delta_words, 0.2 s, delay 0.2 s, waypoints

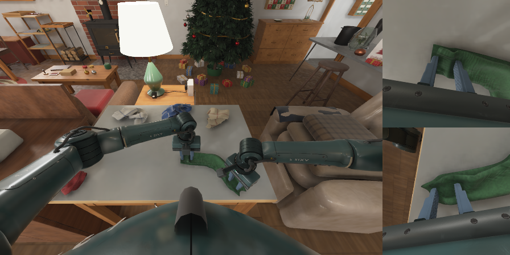R 172 543 238, 0 100 0, -54 0 84, 31. L -19 543 355, 0 100 -1, 100 0 -2, 31. Base. Head 0 45. Camera 1320, 0 71 71, 100 0 0

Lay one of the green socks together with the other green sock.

R right 3 near 5 open 1 L left 5 tipaway 0 B500501500 E500501
